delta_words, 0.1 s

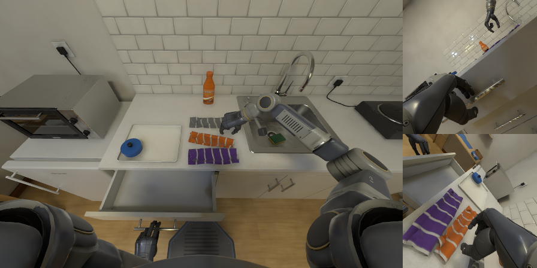R 130 515 417, 0 98 20, -100 0 1, 22, tips 15 21 124, 16 73 126, 7 44 74, -10 40 66, -22 39 59. L -197 733 40, 0 70 72, -1 72 -70, 27, tips 15 -26 124, 24 -67 126, 6 -67 125, -10 -40 66, -22 -39 60. Base. Head 0 52. Camera 1539, 0 78 62, 100 0 0

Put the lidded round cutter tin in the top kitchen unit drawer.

R right 0 close 1t500500500i500500500m500500500r500500499l500500500 L up 5 near 5 open 1t500500500i500500500m500500500r500500500l500500500 B500500500
